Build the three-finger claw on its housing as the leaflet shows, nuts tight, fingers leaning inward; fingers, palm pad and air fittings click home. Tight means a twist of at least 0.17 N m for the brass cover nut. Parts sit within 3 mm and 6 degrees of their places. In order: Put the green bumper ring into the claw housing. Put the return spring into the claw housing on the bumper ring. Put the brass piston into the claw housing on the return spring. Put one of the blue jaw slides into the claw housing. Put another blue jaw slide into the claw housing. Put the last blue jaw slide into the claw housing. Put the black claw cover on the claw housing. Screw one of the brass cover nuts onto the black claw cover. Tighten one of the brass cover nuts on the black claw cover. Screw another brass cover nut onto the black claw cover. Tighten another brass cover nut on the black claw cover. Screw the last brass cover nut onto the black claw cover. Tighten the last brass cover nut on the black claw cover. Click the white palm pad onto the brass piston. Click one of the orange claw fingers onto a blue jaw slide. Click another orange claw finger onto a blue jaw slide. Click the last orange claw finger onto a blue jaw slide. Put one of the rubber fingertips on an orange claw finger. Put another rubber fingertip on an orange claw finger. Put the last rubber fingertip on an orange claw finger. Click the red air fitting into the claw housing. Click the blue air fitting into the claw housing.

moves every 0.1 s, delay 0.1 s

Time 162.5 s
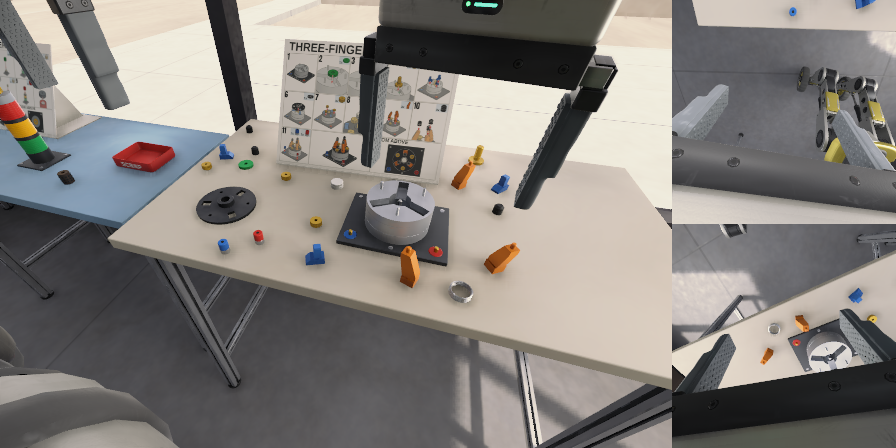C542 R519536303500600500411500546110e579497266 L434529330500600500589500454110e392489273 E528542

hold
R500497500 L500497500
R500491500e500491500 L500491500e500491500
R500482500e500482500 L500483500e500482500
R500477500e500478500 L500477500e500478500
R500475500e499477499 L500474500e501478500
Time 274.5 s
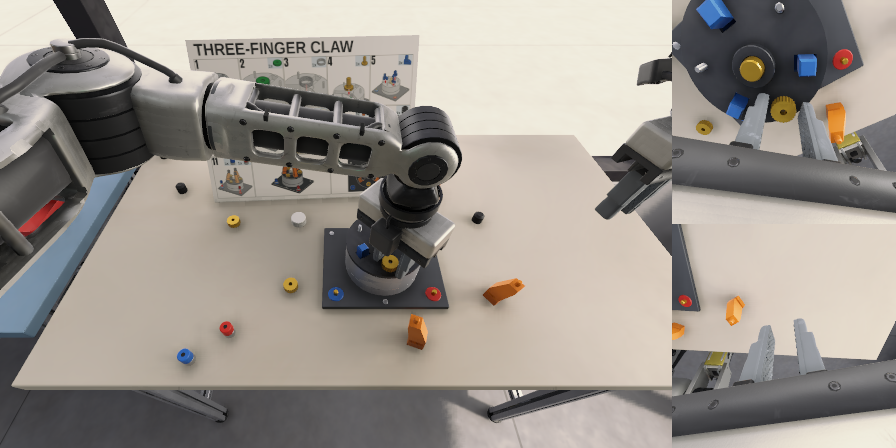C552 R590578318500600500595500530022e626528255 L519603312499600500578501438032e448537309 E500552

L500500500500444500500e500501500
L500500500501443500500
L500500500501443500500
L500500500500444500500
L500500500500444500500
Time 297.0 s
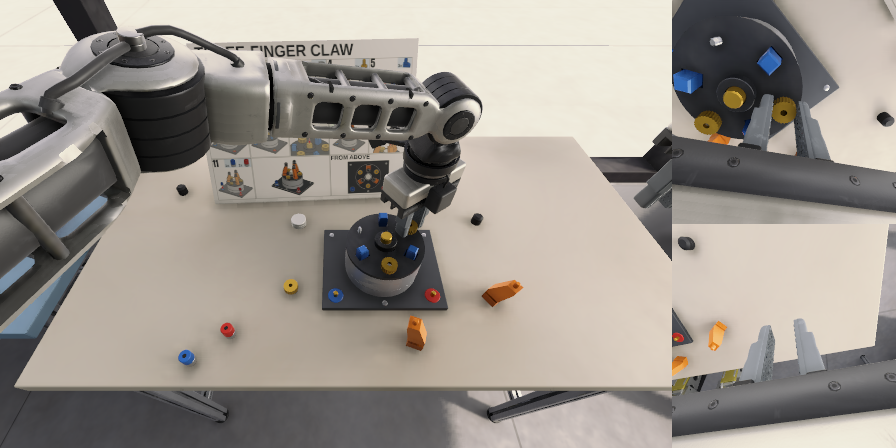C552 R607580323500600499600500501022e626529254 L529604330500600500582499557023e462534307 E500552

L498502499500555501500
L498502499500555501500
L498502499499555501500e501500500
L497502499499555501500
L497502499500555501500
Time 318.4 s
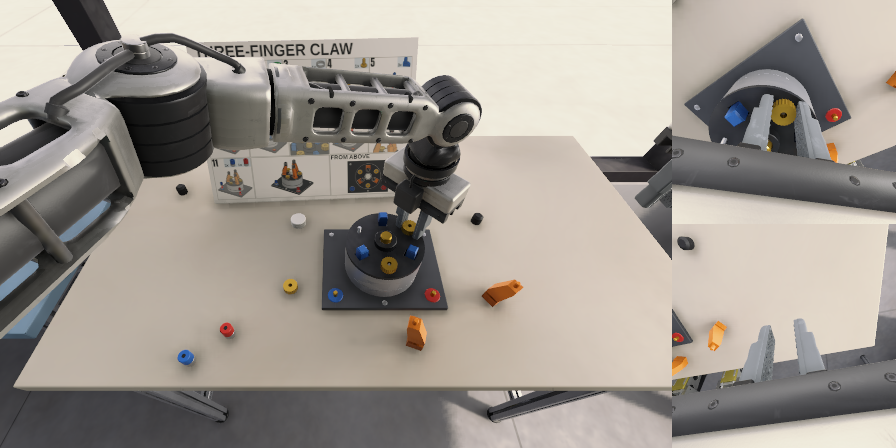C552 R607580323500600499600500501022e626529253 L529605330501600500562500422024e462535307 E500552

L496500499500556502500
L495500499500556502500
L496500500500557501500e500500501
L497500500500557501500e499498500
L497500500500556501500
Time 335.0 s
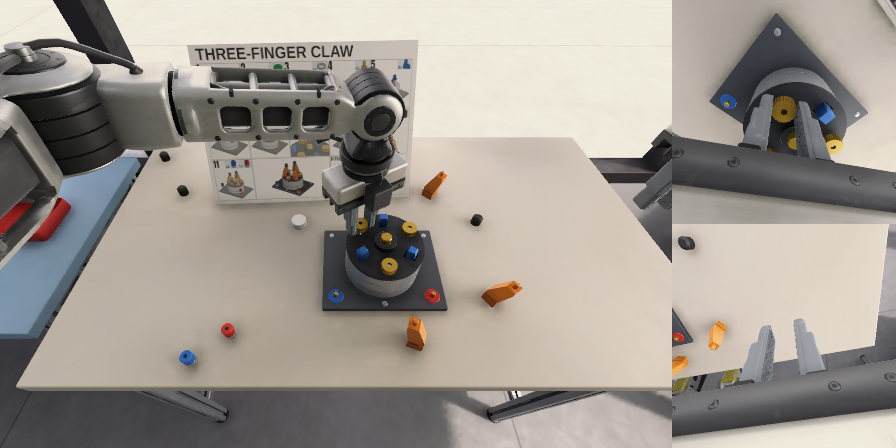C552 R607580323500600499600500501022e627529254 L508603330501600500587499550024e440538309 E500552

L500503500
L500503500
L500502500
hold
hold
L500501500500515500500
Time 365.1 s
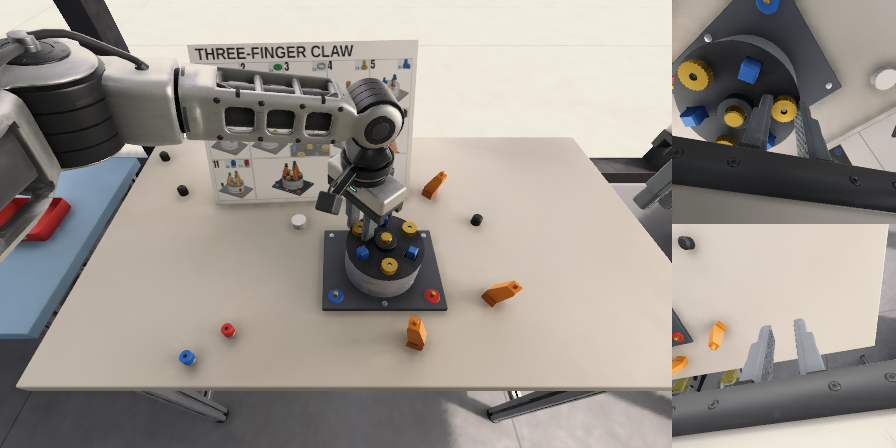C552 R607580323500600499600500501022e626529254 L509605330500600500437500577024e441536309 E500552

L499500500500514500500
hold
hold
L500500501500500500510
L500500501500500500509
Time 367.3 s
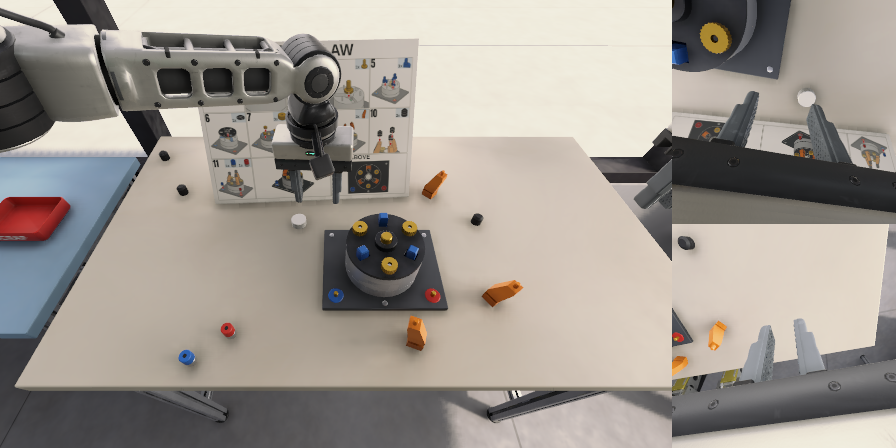C552 R607580323500600499600500501022e627529254 L490599342500600500400500498052e428531308 E500552

L487508509500468500500
L487511509500467500500
L487515509500467500500e495505498
L488520508500468500500
L490524507500470500500
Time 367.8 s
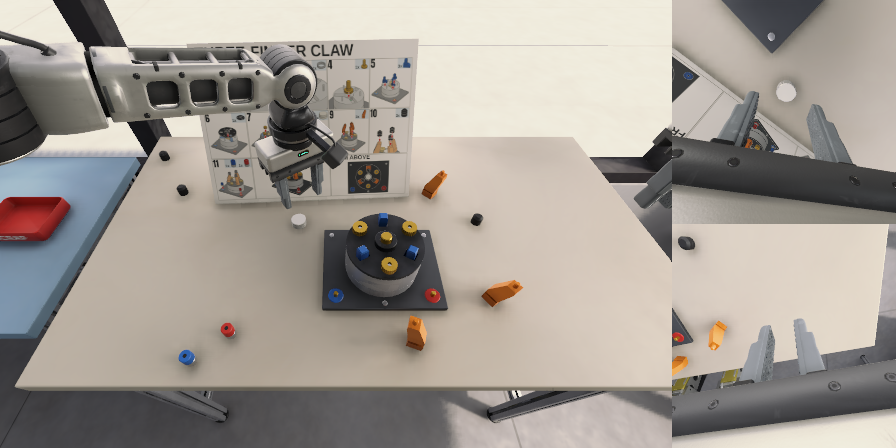C552 R607580323500600499600500501022e627529254 L482604347500600500420500439052e424534307 E500552

L494524504500475500500
L497519502500483500500
L499511500500492500500
L500504500
hold
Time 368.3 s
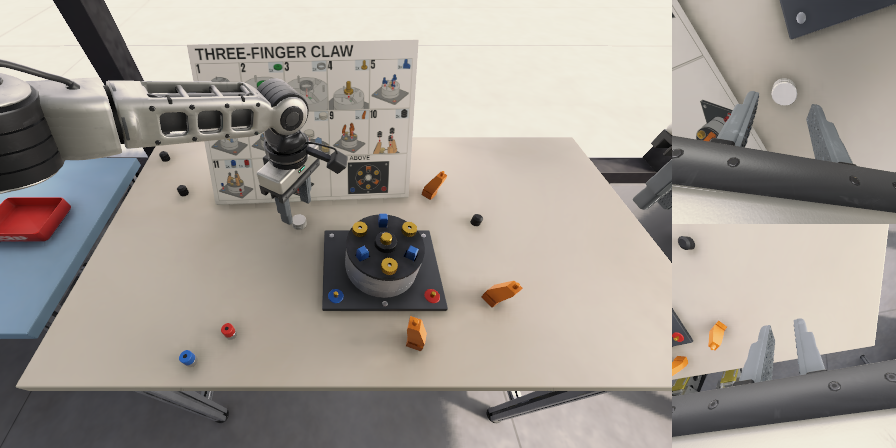C552 R607580323500600499600500501022e627529254 L479615349500600500450500413052e425540306 E500552

L500500500500500501500
hold
hold
L500504500500500499500
L501509499
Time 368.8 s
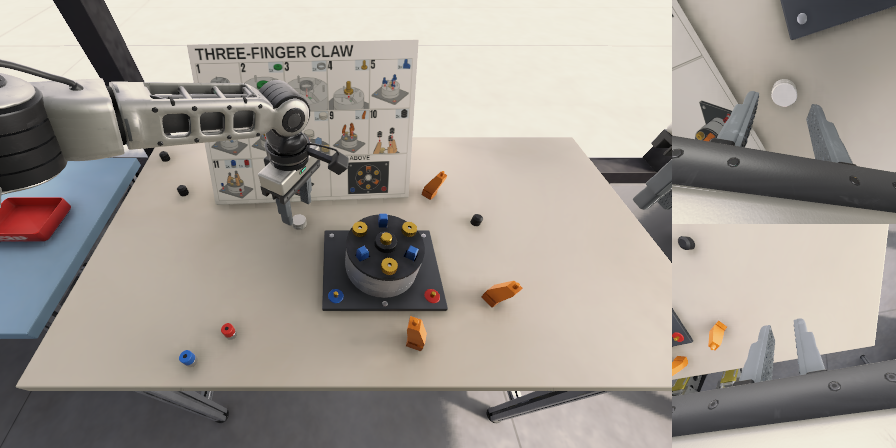C552 R607580323500600499600500501022e627529254 L479616349499600500450500413052e425540306 E500552

L500514500
L500516500
L500514500
L501509500
L500505500
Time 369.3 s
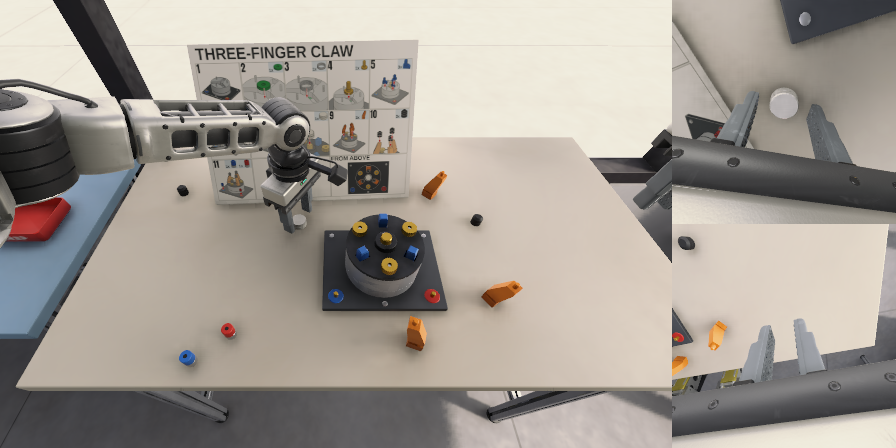C552 R607580323500600499600500501022e627529254 L479622349500600500450500413052e426544306 E500552

L500503500
hold
hold
L500500500500500500460
L500500500500500500460
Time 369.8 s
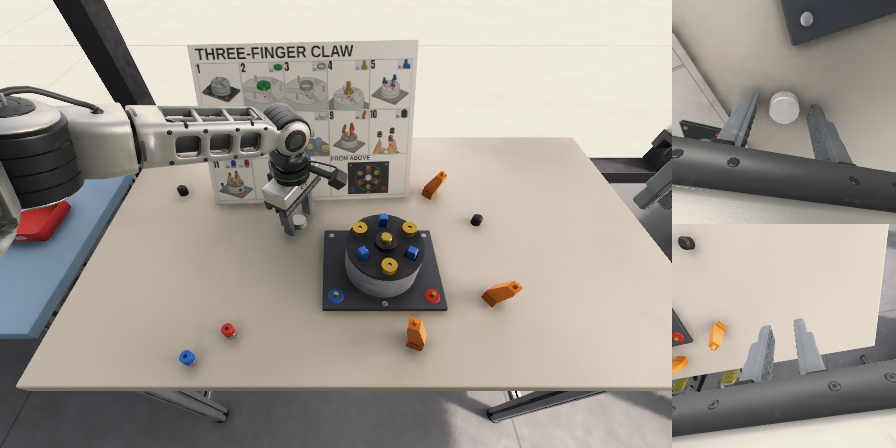C552 R607580323500600499600500501022e627529254 L479624349500600500450500413052e427545306 E500552

L500500500500500500465
hold
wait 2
L500491500e498491501
L501481499
L503473498500502500500
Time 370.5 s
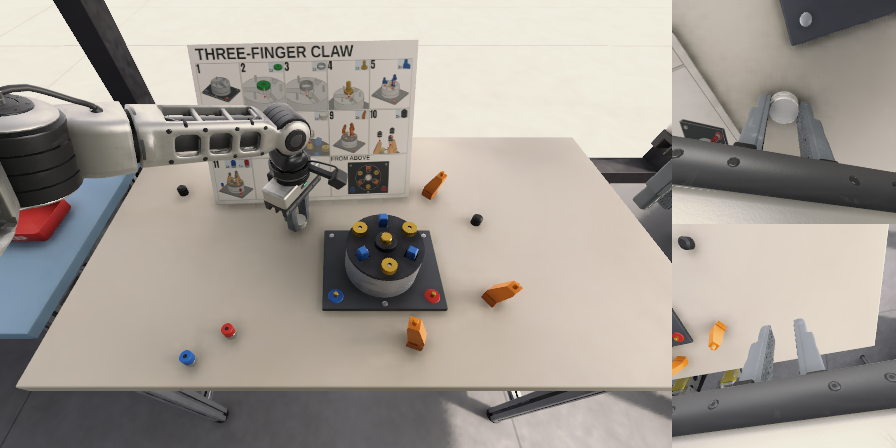C552 R607580323500600499600500501022e627529254 L479624349500600500450500413028e427544306 E500552

L504470497500505500500
L507470496500506500500
L510472493499506500500
L515474490499507500500
L520475487500509500500
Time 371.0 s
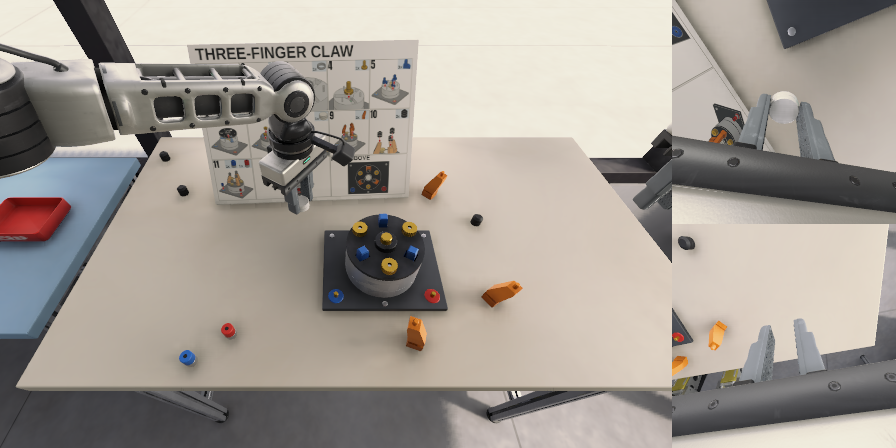C552 R607580323500600499600500501022e627529254 L482609348500600500444501417028e425536307 E500552

L523479485500511500500e510485503
L525482484500512500500
L527486483500512500500
L529488481500512500500
L532491479500512500500
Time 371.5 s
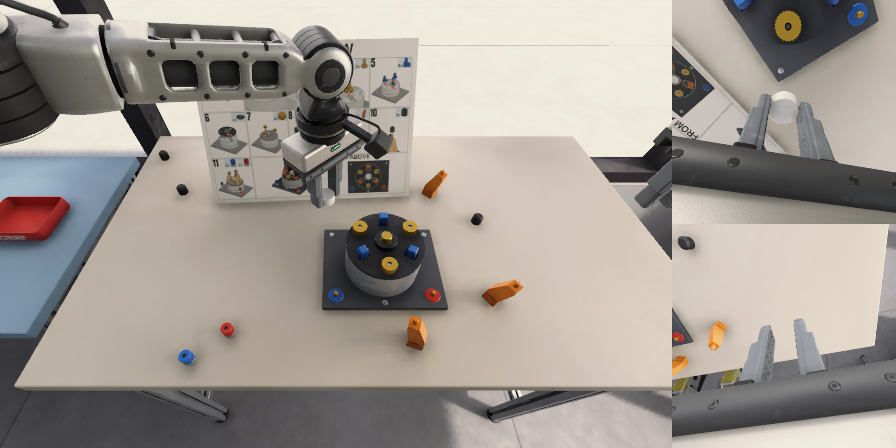C552 R607580323500600499600500501022e627529254 L496595339500600500428500431028e431529308 E500552

L536493477500512500500
L536496477500510500500
L533498479500508500500
L525500484500505500500
L517501489500503500500e514497499
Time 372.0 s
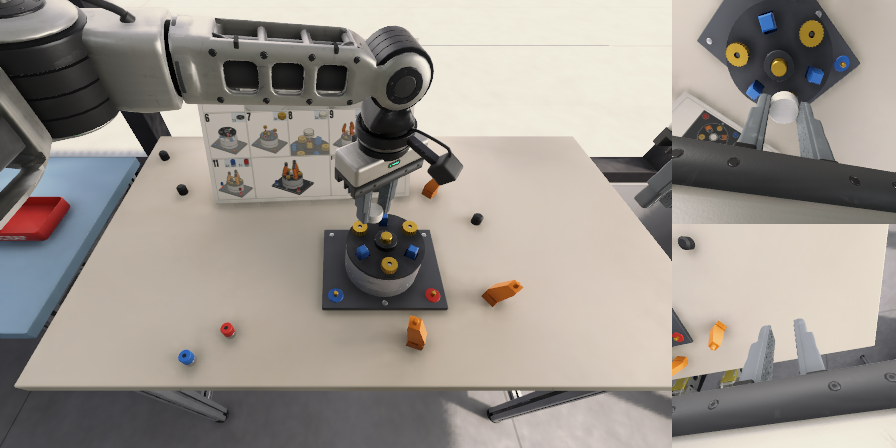C552 R607580323500600499600500501022e626529254 L514592327500600500415500447028e445528309 E500552

L508501495
L502500499
L500500500
hold
L500500500
L499503500
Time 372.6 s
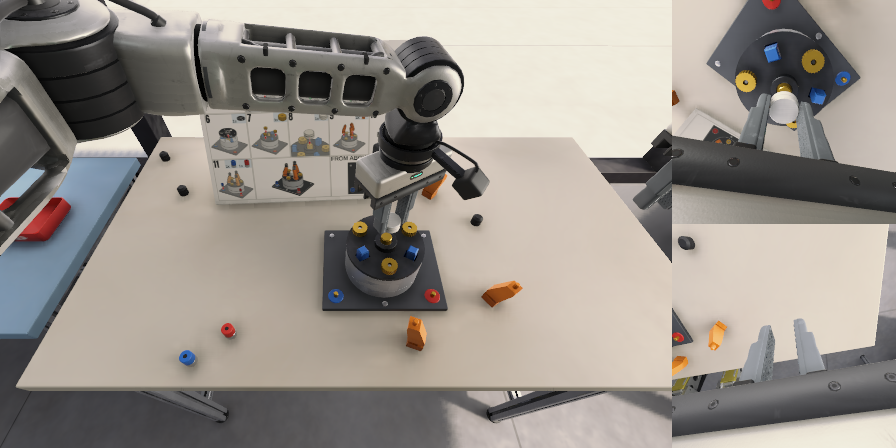C552 R607580323500600499600500502022e627529254 L519593324500600500414500449028e449528309 E500552

L499506500499500500500
L499508500
L500509500
L500509500
L500509500
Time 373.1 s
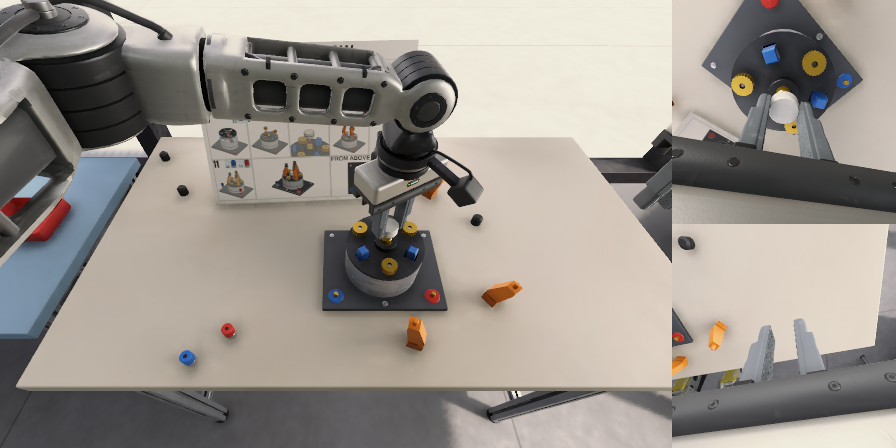C552 R607580323500600499600500501022e627529254 L519596324500600499414500449028e449530309 E500552

L500507500
L500505500
L500505500
L500506500
L500507500
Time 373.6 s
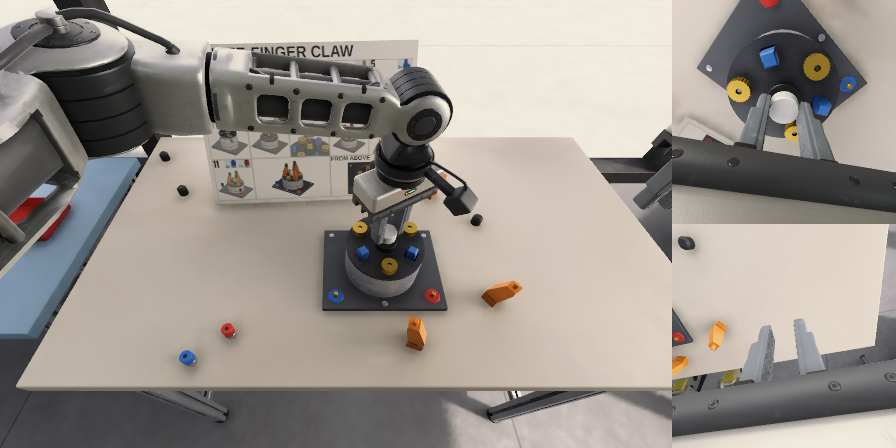C552 R607580323500600499600500501022e627529254 L519600324500600499414500449028e449532309 E500552

L500507500
L500507500
L500509500
hold
hold
L500506500
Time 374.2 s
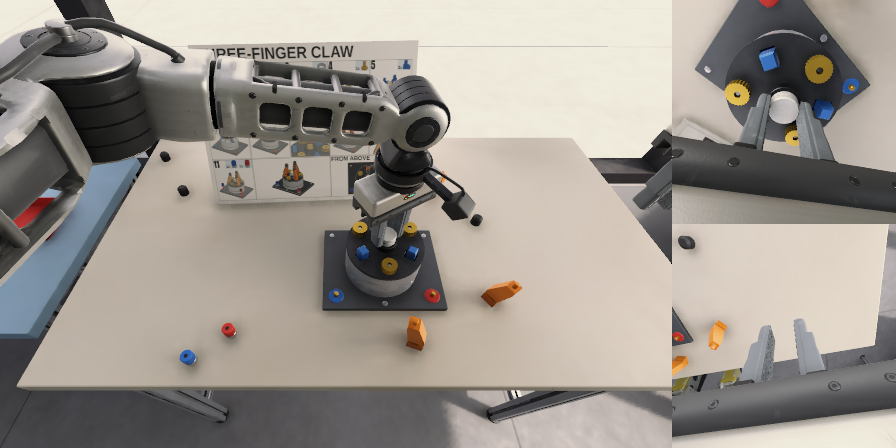C552 R607580323500600499600500501022e627529254 L519602324500600500414500449028e450534309 E500552

L500504500
L500502500
L500500500
hold
L500499500
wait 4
L500499500
hold
hold
L500499500500500500510
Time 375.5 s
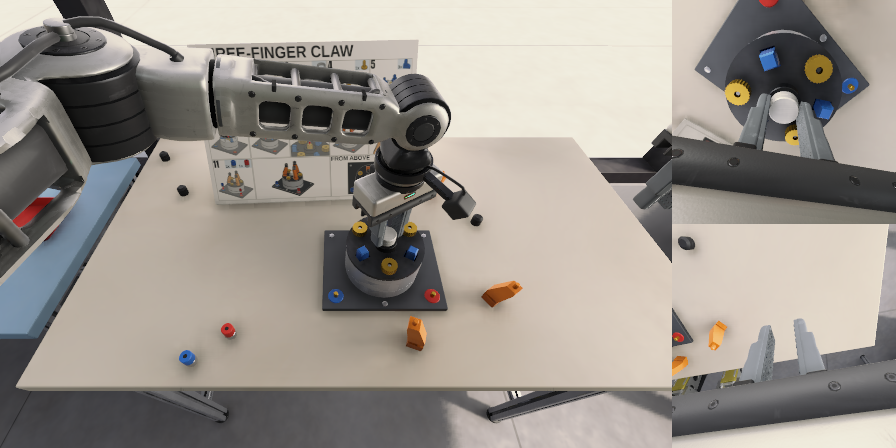C552 R607580323500600499600500501022e627529254 L519602324500600499414500449028e449534309 E500552

hold
hold
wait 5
L500501500
hold
L500501500
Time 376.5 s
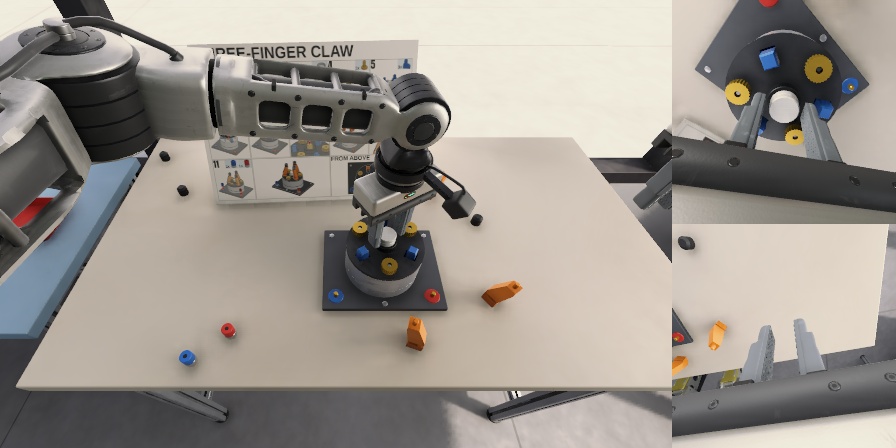C552 R607580323500600499600500501022e627529254 L519601324500600499414500449038e449533309 E500552

hold
hold
L500492499
L501484496
L504484487500496500500
L507488477500490500500e502490500
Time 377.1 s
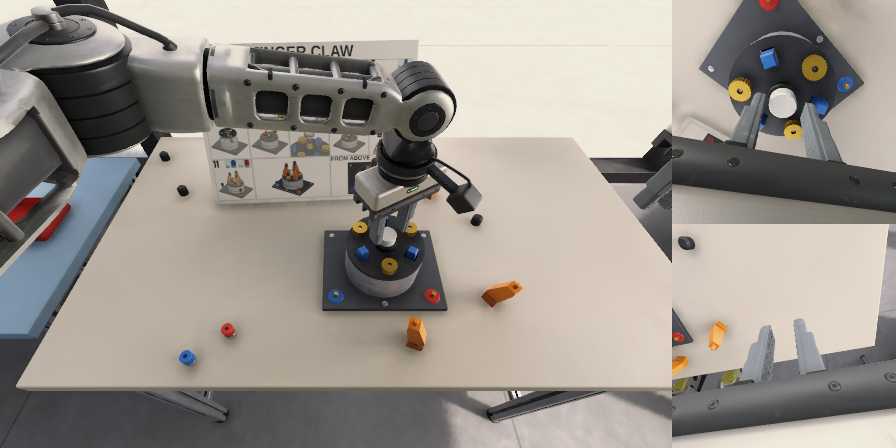C552 R607580323500600499600500501022e627529254 L519597322500600499414500449038e449532309 E500552

L510492468500483500500e507489499
L512496460500476500500e508495499
L512500457500472500500e512500499
Re500500499 L512502459500471500500e515499498
L511506463500475500500
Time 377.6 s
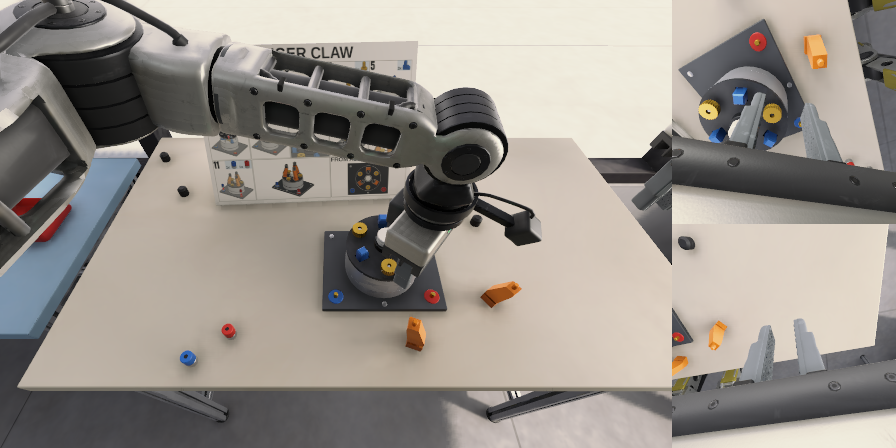C552 R607581323500600499600500501022e626529254 L524595305500600500437500422038e453529309 E500552

L509509469500482500500
L506512480500488500500
L503513489500493500500
L502508495499497500500
hold
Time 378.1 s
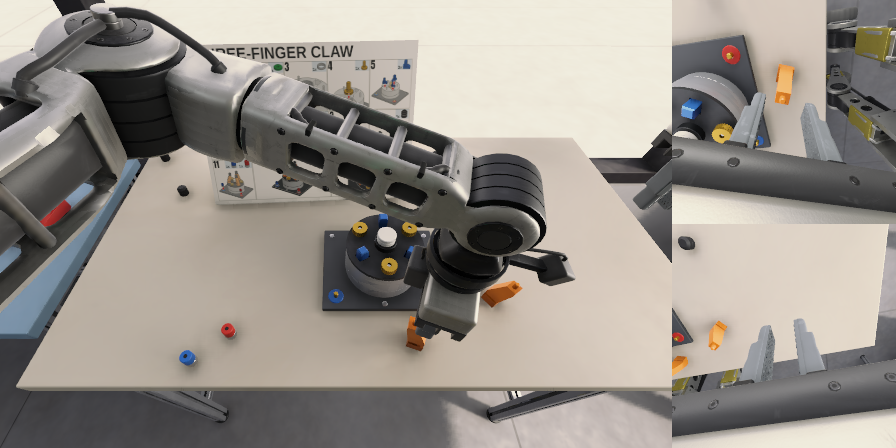C552 R607580323500600499600500501022e627529254 L529600290500600501465501406038e460531307 E500552

hold
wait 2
L499505501500499500500
L499510502500498500500
L500514502
L500516500
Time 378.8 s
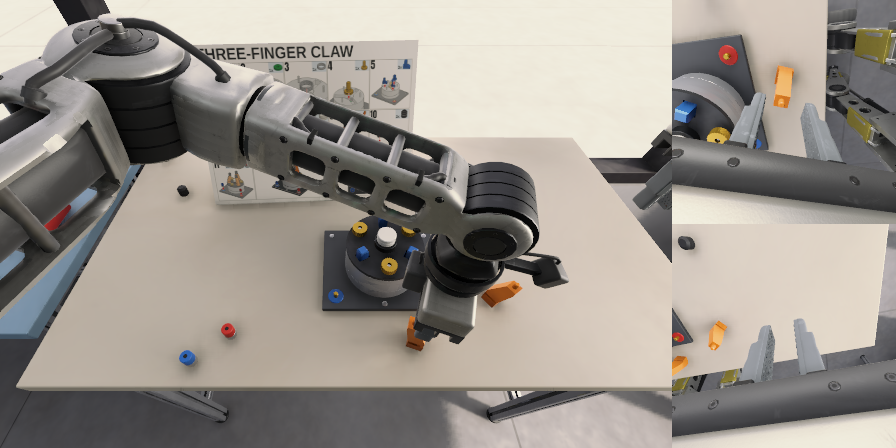C552 R607580323500600499600500501022e627529254 L529603291500600500466500406038e460533307 E500552

L500518499
L500518500
L500518500
L501517500
L500514500
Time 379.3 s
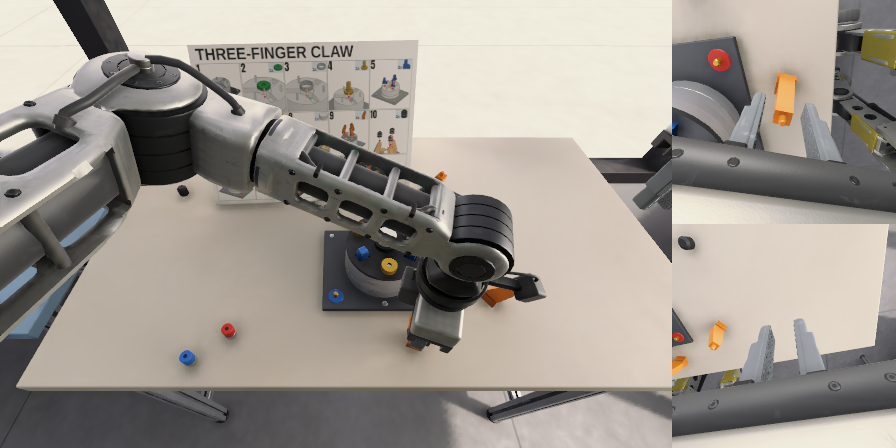C552 R607580323500600499600500501022e627529254 L529612291500600500467500406038e461538307 E500552

L500509500
L500505500
L500503500
hold
hold
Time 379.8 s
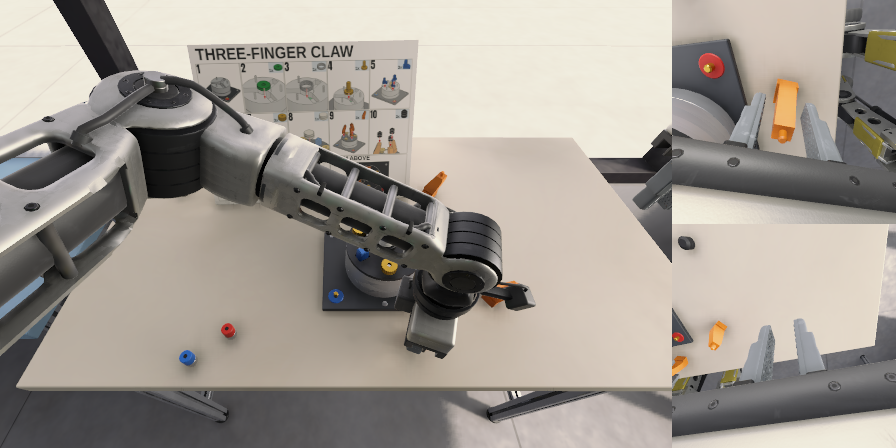C552 R607580323500600499600500501022e627529254 L529617291500600500467500406038e461541306 E500552

L500500500500500500461
hold
hold
hold
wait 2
L500489500e502490501
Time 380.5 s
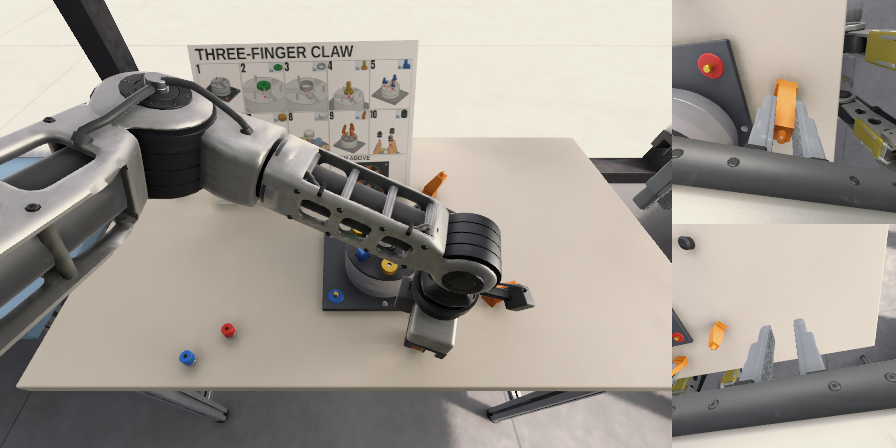C552 R607580323500600499600500501022e627529254 L529617291500600500467500406017e461541306 E500552

L500477500
L500467502500502500500
L500462505500503501500
L500463509500504501500
L500467512500504500500
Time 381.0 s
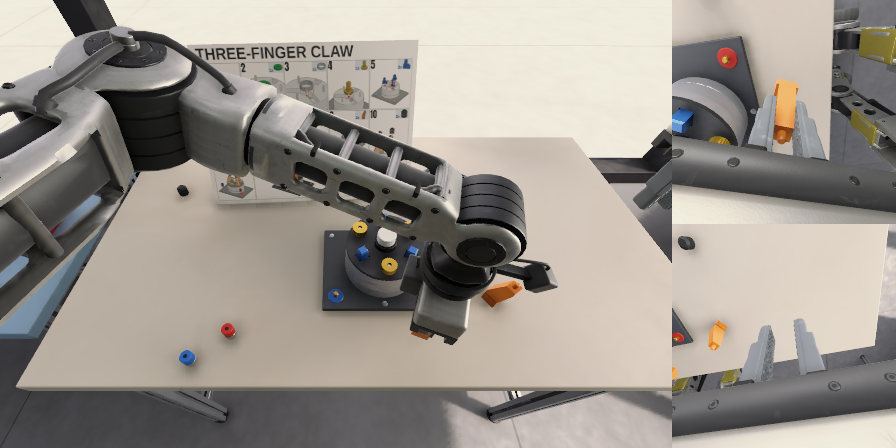C552 R607580323500600499600500501022e627529254 L529606291500600500465500406017e460533307 E500552

L500471517500504500500
L499474520500505500500
L499479524500505500500
L500484528500504500500
L500488532500504500500
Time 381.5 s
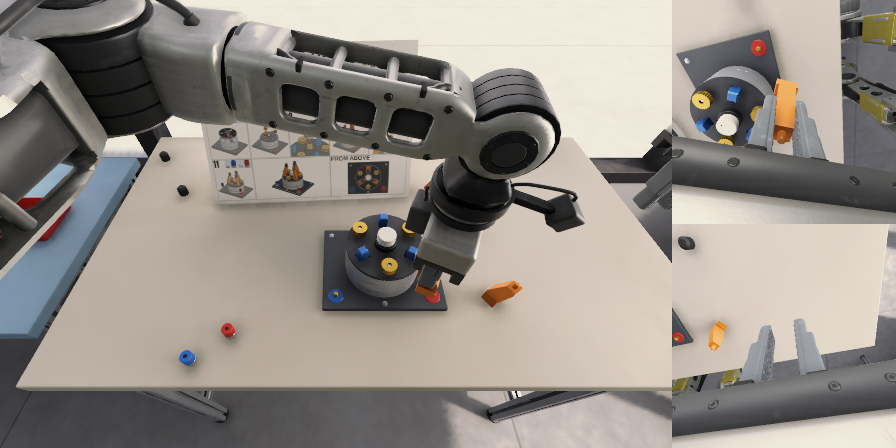C552 R607580323500600499600500501022e627529254 L528588302500600500456500410017e457526308 E500552

L499492533500504500500e500496500
L499496529e501495499
Re501500500 L500500522501501500500e501498499
L500500512501501500500e501501500
hold
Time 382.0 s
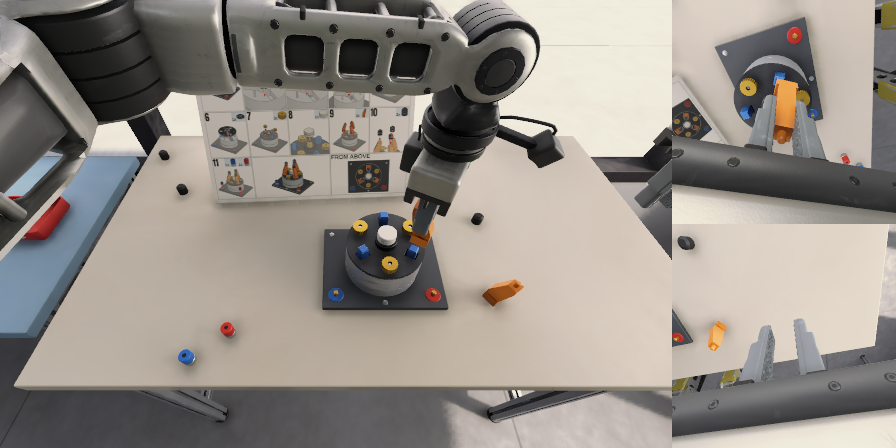C552 R607580323500600499600500501022e627529253 L528584317500600500451500413017e457523308 E500552

hold
hold
L500503500
L499506500
L499508500499500499500
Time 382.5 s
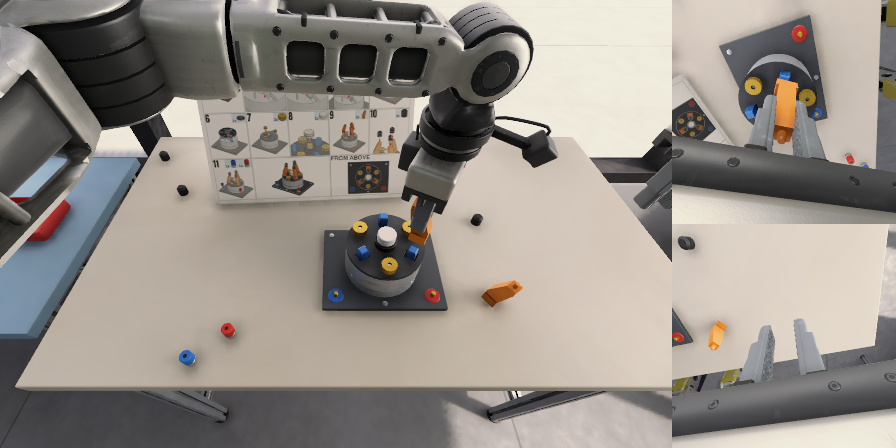C552 R607580323500600499600500501022e627529254 L528585318500600500451500413017e457524308 E500552

L500509500
L500510500
L500510500
L500510500
L500509500
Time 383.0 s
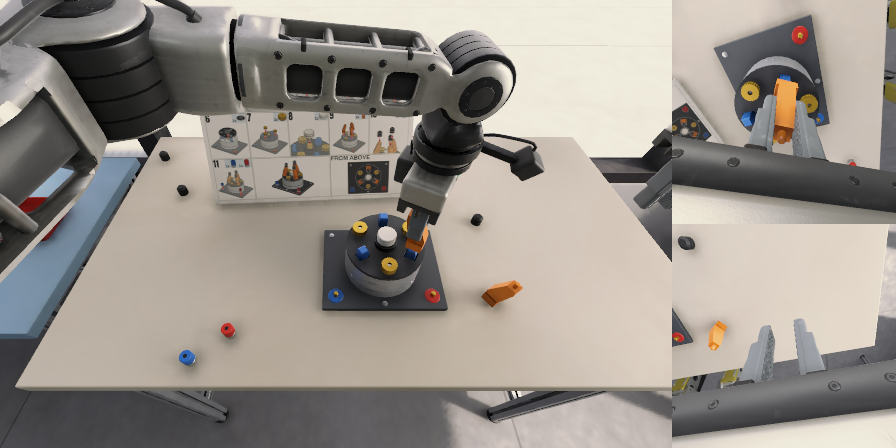C552 R607580323500600499600500501022e627528254 L528590318501600500451500413017e456527308 E500552

L500507500
L500505500
L500505500
L500506500
L500506500
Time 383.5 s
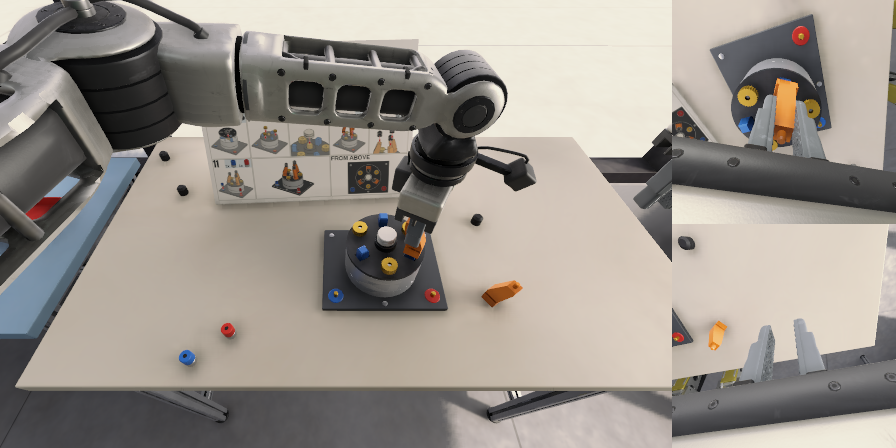C552 R607580323500600499600500501022e627529254 L528594318501600500451500413017e457530308 E500552

L500506500
L500506500
L500506500
L500506500
L500506500
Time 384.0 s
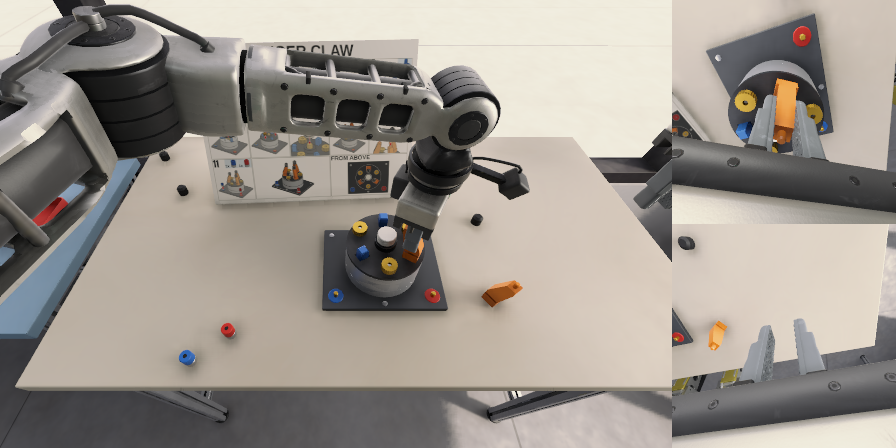C552 R607580323500600499600500501022e627529254 L528597319501600500451500413017e457532308 E500552

L500508500
L500510500
L500513500
L500514500
L500515500
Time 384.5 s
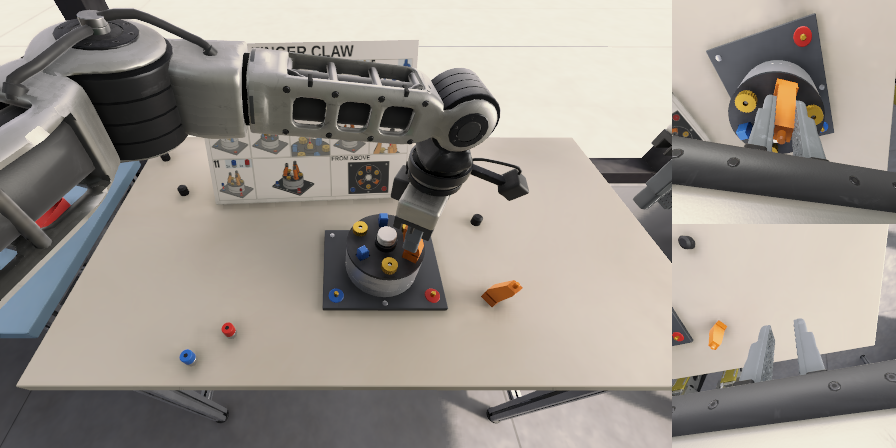C551 R607580323500600499600500501022e627529254 L528598319501600500451500413017e457532308 E500552

L500514500
L500510500
L499506500
L499502500500500500500
L500499500
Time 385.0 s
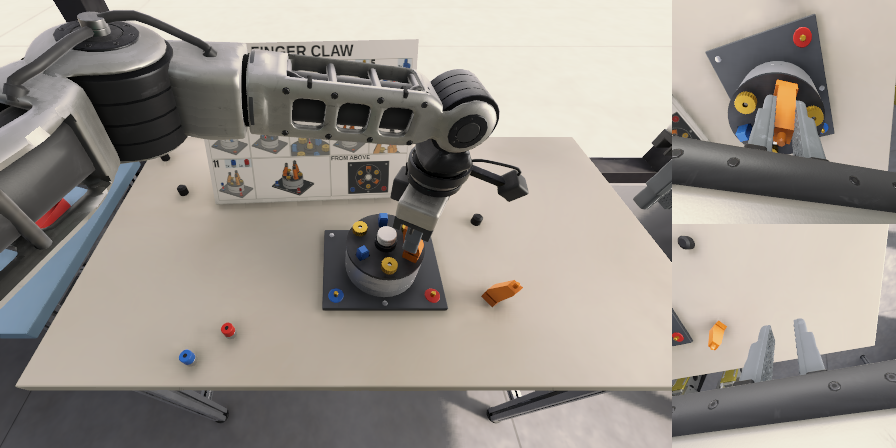C552 R607580323500600499600500501022e627529254 L528598319501600500451500413017e457532308 E500552

L500496500
L500495500
hold
L500495500
hold
hold
L500500499
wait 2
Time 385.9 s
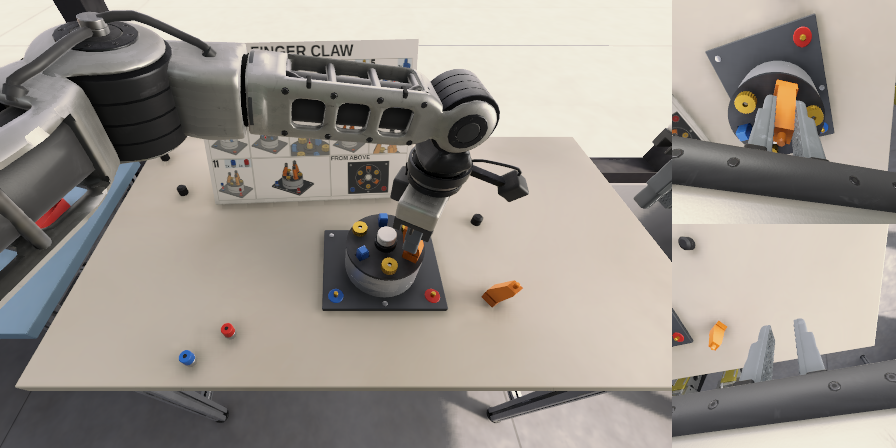C552 R607580323500600499600500501022e627528254 L528598318501600500451500413017e457532308 E500552

hold
L500500500
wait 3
L500500500500500500510
L500500500500500500509
hold
hold
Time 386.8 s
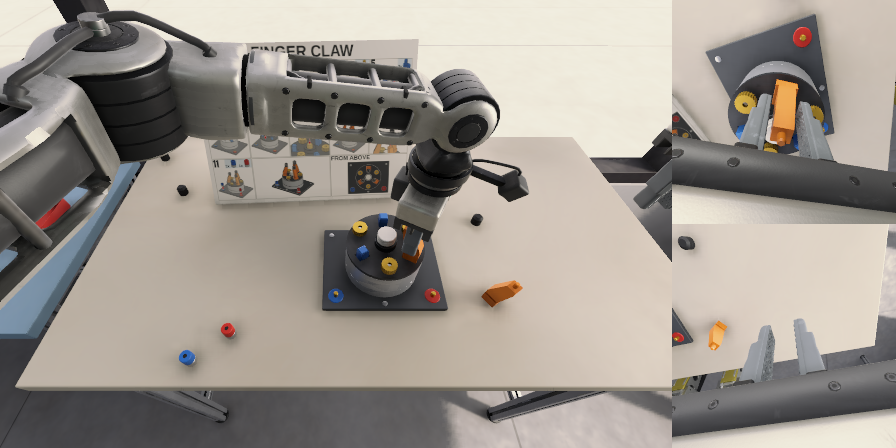C552 R607580323500600499600500501022e627528254 L528598319501600500451500413027e457532308 E500552

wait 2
R493499506501498500500 L500488500
R484499513502497500500 L499475500
R475500522502494500500 L495469500500499500500
R467500529503492500518 L491469499500498500500
R461501533505489500500 L483471499500497501500
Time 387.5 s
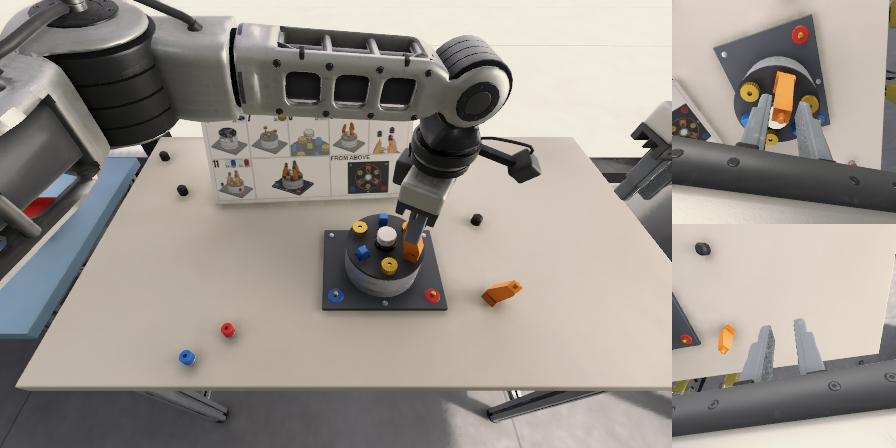C552 R601580328500600501600500507022e625528260 L527589318501600500451500413026e455528308 E500552

R459502535506486501500 L474474497500496501500
R458503537507483502500 L464478496500495500500e465485501
R457504537508480502500 L456481496500494500500e457487499
R458506535508480503500 L449485495500492500500e449489495
R460508533508482503500 L444488494499491500500
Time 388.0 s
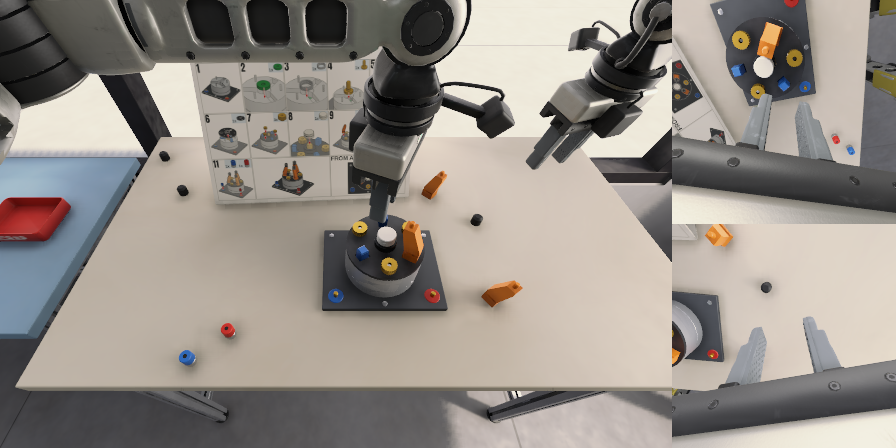C552 R578581348495599512594500535040e615529278 L511575317500600501459501409026e439520309 E500552

R462510531507483503500 L442492494499489501500
R464512529506485503500 L442494494499487501500
R469515526505488503500 L442496494499487501500
R474518522504491503500 L441497494500487501500e447499471
R480521518503493502500 L441499494500486500500
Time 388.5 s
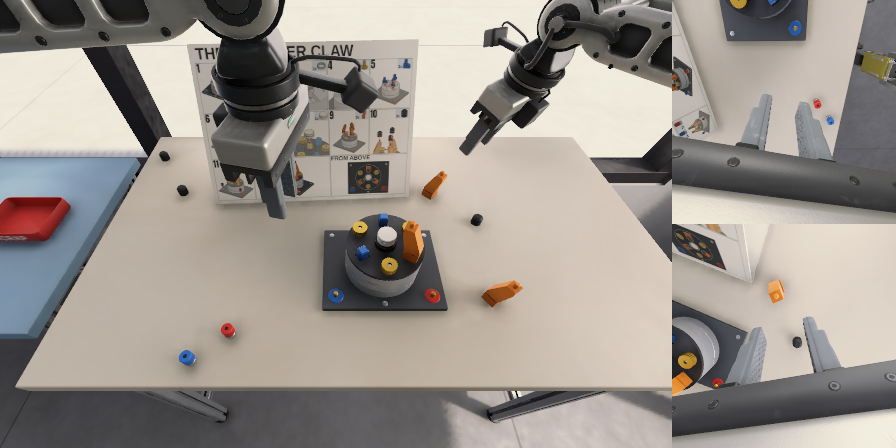C552 R558588364485597520579499562040e603533291 L479570313500600500479500402026e408519300 E500552

R485523513502494501500 L442500494499486500500
R491521507501496501500e491507506 L441501494499488501500
R497517503501498501500 L441502494499489501500
R500509501501499501500 L442504493500490501500
R500503500 L443507494500492501500
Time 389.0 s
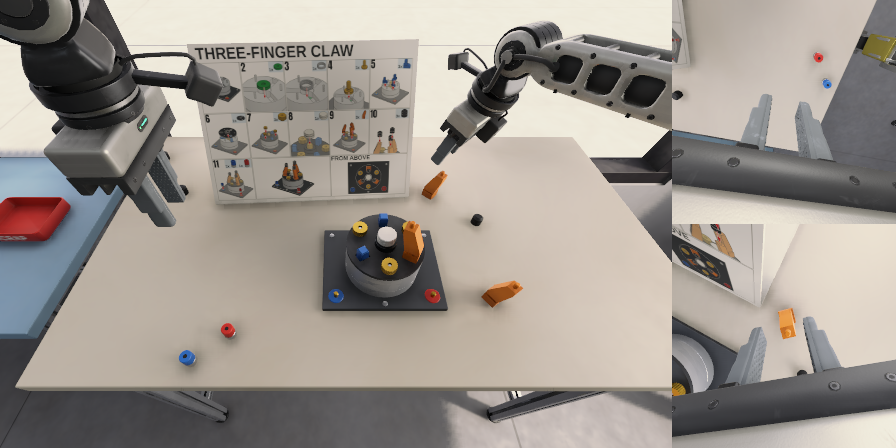C552 R550598370480596521573500569040e596538296 L450570310500600500501500400026e383522277 E500552

L448510495500494501500
L456513495500495500500
L471515497500496500500
L485515499
L494509500499499501500
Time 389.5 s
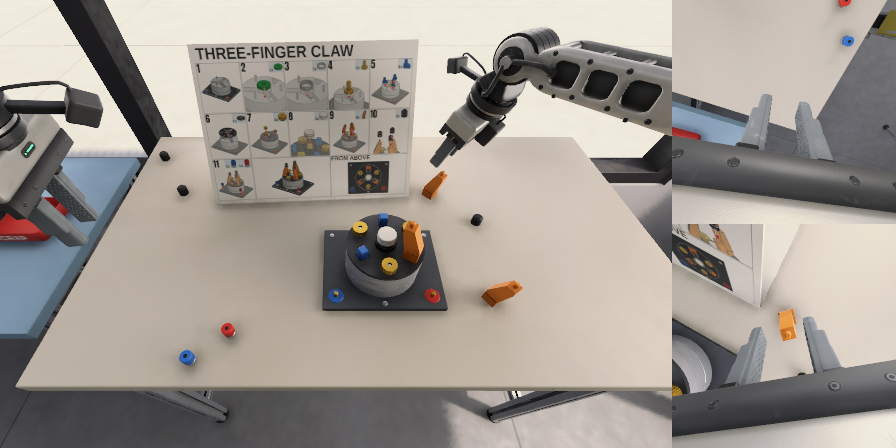C552 R550599371480595522572500569040e597538296 L422576307500600501515500401026e371527255 E500552

hold
hold
hold
R501504499500498500500
R501509499500496500500
